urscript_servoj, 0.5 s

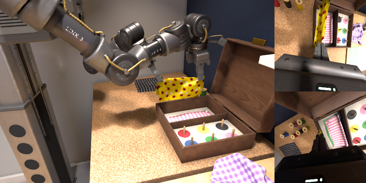R joints 36 -14 -20 75 9 -101 18, 621 -24 174, 19 10 -98, -3 -99 -11, 2. L joints 11 -5 -35 115 -25 -96 61, 455 -15 173, 47 -22 -85, -3 -97 24, 2. Torso joints 835. Camera 346 -706 461, 2 90 -44, 100 -5 -6
servoj([0.6281, -0.2478, -0.3481, 1.3109, 0.1563, -1.7652, 0.3192]) # right
rq_move(251) # right
servoj([0.1896, -0.0790, -0.6028, 2.0139, -0.4431, -1.6822, 1.0720]) # left
rq_move(251) # left
set_torso([0.835])

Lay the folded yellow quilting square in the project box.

servoj([0.6771, -0.2531, -0.3027, 1.1532, 0.0706, -1.6677, 0.1958]) # right
rq_move(246) # right
servoj([0.2669, -0.0481, -0.7014, 1.8666, -0.3538, -1.5248, 1.3109]) # left
rq_move(255) # left
